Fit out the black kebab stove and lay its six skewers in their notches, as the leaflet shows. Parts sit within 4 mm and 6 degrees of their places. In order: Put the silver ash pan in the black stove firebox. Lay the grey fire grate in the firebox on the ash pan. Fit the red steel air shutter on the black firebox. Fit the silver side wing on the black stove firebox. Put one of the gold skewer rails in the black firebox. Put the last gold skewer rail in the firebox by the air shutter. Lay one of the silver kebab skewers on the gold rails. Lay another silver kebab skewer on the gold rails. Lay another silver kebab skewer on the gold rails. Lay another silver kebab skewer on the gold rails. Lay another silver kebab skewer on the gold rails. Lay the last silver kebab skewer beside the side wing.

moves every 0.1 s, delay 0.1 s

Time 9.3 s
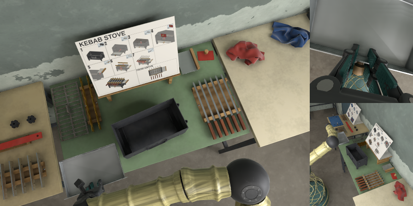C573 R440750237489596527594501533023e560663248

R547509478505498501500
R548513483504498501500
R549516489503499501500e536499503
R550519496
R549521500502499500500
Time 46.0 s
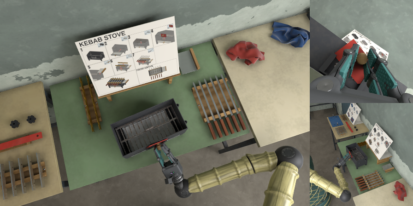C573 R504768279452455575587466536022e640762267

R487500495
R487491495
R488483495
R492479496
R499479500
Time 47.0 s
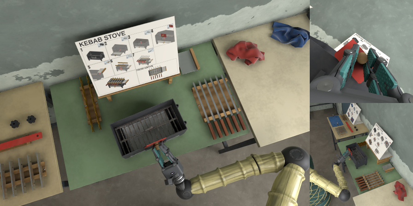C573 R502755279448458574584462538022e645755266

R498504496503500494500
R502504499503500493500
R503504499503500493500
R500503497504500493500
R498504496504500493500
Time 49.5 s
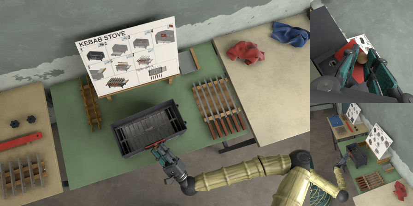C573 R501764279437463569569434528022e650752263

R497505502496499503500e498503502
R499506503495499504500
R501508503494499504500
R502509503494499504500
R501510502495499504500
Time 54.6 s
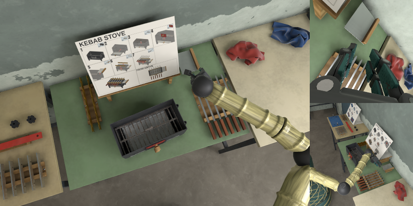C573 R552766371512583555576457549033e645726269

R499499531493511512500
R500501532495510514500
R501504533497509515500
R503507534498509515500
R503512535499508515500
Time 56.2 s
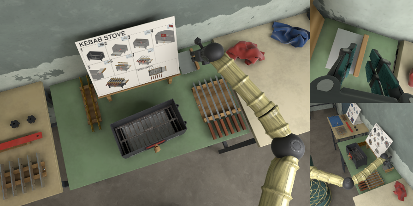C573 R553777402487589544596500529033e628733278

hold
hold
hold
R501508503
R502517508
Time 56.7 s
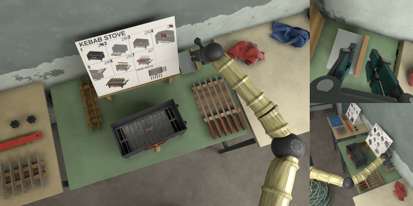C573 R552776402487589544596500529033e628733278

R501521510499501500500
R499520510
R497517508
R497514506
R499508504
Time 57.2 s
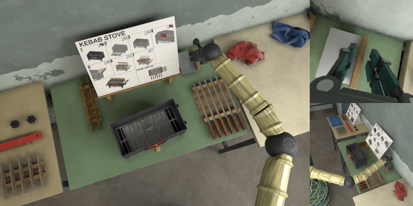C573 R552788408487589543596501528033e622737280

hold
hold
hold
R499499499500500500467
hold
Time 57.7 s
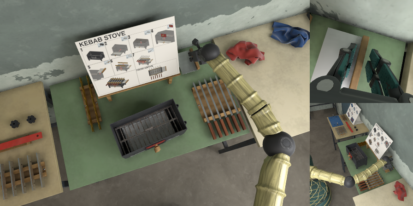C573 R552789408487589543596500528033e622737280

hold
hold
hold
hold
R500488500
R500477499
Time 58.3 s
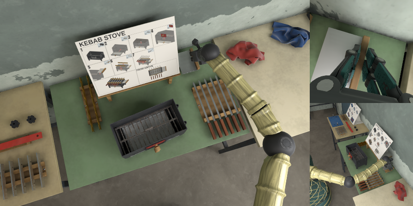C573 R552789408487589543596500528016e622737280

R500468497
R501465493
R504465484500499500500e516490494
R508468473e527493488
R510472464500499500500
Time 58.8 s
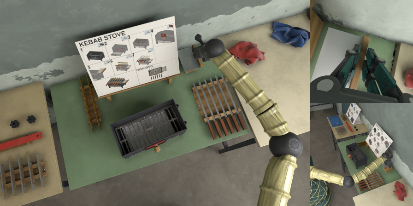C573 R554771402487589543596500529016e629731277

R509475458500498500500
R509480455499498500500
R510481454499498500500
R509483453499498501500
R506485451499497501500e530500479
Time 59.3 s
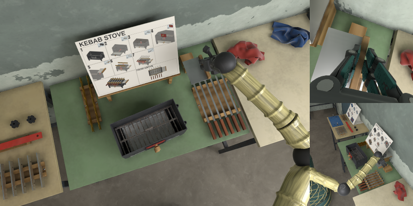C573 R560760378486589544595499532016e649727266

R502486451499497500500
R498487451499497500500
R494487450499497500500
R491488451499497500500
R490489454499497500500
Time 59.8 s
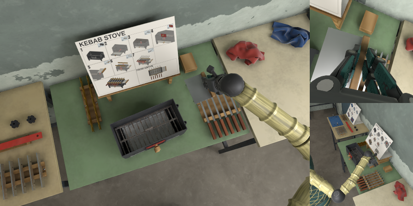C573 R559753354484589544593499537016e660727257

R491490458499497500500
R493492467
R496494477499498500500
R497496489
R498498496
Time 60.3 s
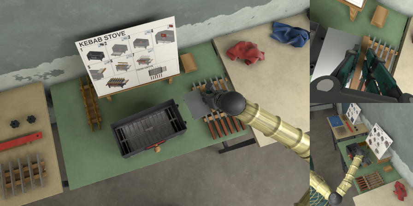C573 R556749336482589542591499541016e666725251

hold
hold
R492501496499501501500
R485504492
R482505490499502500500
R484505491
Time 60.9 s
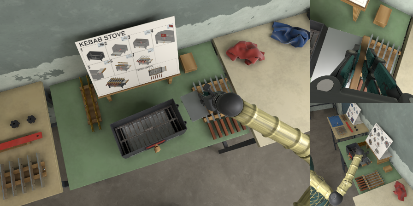C573 R552751335482589541592500540016e665725252

R490507494
R495509497
R498509499499500501500
R499509499
R499511499
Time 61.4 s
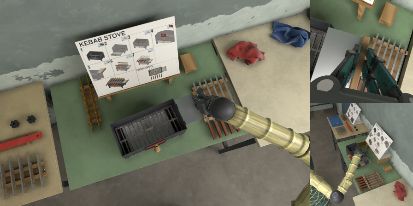C573 R548755332482590541592501538016e663726254

R498513499
R498513500
R498511499
R498506499
hold
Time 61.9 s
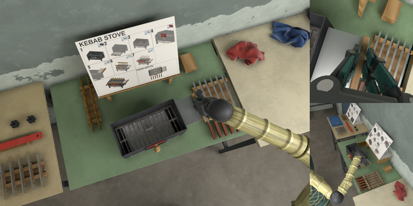C573 R548762332482590540592501538016e664727254

R498499499
hold
R498500499501500500510
R498500499501500500508
hold
R501499500
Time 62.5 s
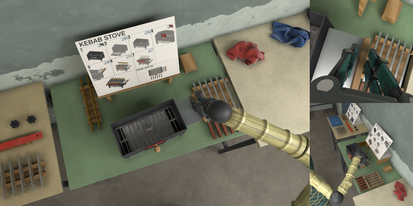C573 R547763332482589541592500538024e663727254

hold
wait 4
R500500500
hold
R500500499
hold
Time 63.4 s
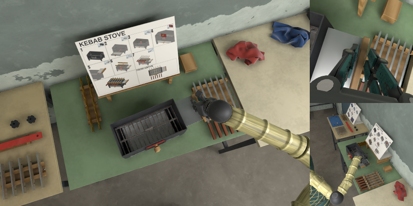C573 R548763332482589541592501538024e664727253

hold
R502488495
R503477490
R501472487e502497498
R494473487
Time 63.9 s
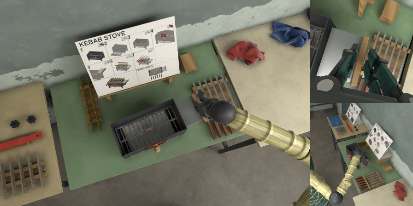C573 R549756329482589542592501538024e665726252

R478477490499501500500
R462479492499501499500
R451484495
R447490496499501499500
R446494498499501499500e455492531
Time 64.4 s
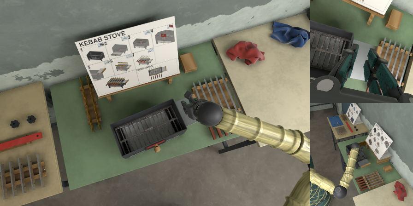C573 R531746325483590541593501537024e654721261

R445497499499501499500e451493530
R444500499e450493527
R445500498500501499500e451493524
R445501498e449494522
R444503498500501500500e450494519
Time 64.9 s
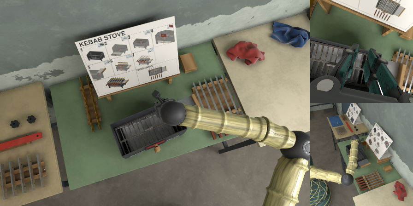C573 R501745325486591539594500535024e628717277

R445506498499501499500e448496517
R446506498e447498515
R446508498500501500500
R447509499500501500500
R447511501500501499500
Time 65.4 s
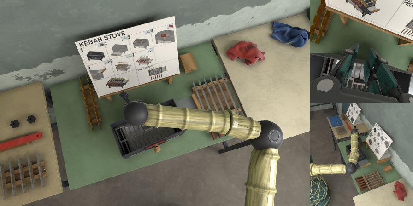C573 R471749324488592537594499533024e599715286

R447513502500501499500
R447514504500501500500e448505503
R448514506499501500500e447508501
R449515509499501500500e445509499
R449515511500501500500
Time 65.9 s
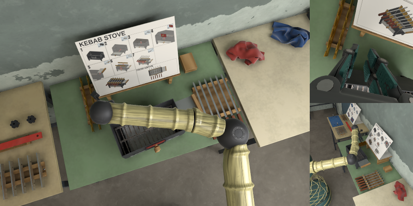C573 R442756326490593535595498531024e569716288

R450517513501501500500
R452520516500501500500
R455525518500501500500
R459528520501501500500
R467533520501501500500
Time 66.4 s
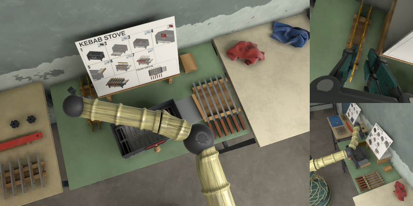C573 R414770335493594534596497529024e533722282

R477536520
R488532516
R495523511
R498511505
hold
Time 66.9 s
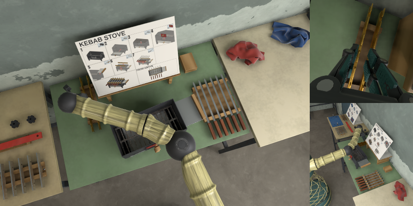C573 R406784342493594534596497529024e522729279

R501500501
R502500501
hold
R501500500
hold
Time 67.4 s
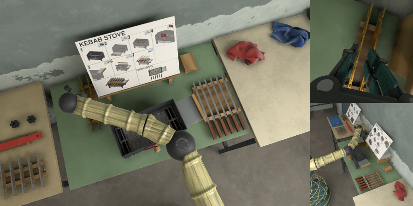C573 R407784342493594534596497529024e523729279

R501500500
hold
hold
hold
R499509498499500500500
R497518496
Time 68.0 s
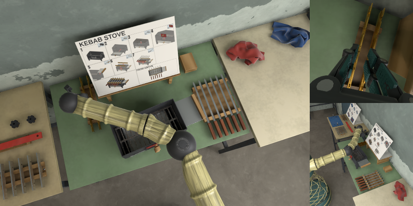C573 R407784342493594534596497529024e523729279

R497523499499500500500
R498521503
R498519505
R498515505
R499508503
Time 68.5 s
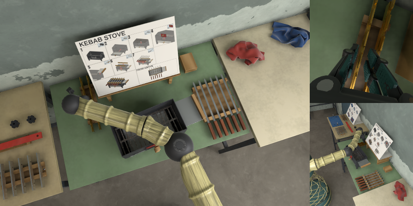C573 R406795343493594533596497529024e521735278

hold
hold
hold
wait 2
R499499499
hold
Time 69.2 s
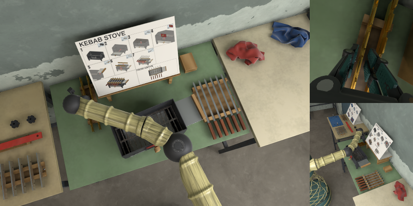C573 R406797344493594533596497529024e520736278

hold
hold
R500500500500500500476
hold
hold
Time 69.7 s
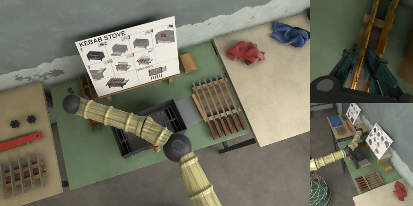C573 R405797343493594533596497529020e520736278

hold
hold
hold
R500488500
R499475499500499500500
R498461496500495501500e503485503
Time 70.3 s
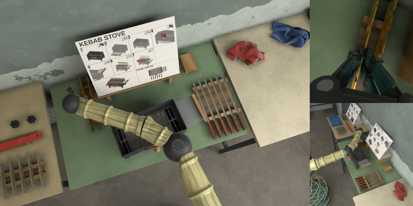C573 R405793344493594533596497529009e520733278

R498454492500491500500
R500451489500488500500
R501449487499485500500
R505450487499483500500
R508454487499482500500
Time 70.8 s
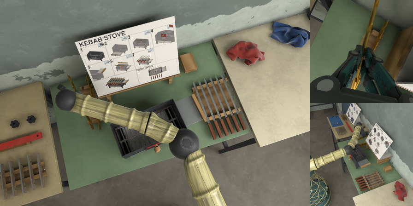C573 R405769339485594530587498549009e526724280

R513461488499482500500
R516465489499481500500
R521472491499481500500
R525477491499482500500e534498508
R530483492499482500500
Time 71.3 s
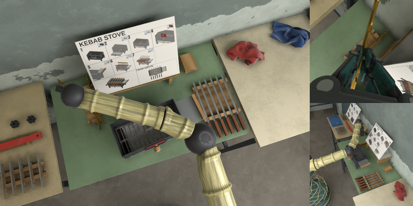C573 R414750333475594523565498576009e539716284

R533488493499481500500
R536492494499481500500
R538497494499482500500
R540500495498482500500
R542502496498481500500
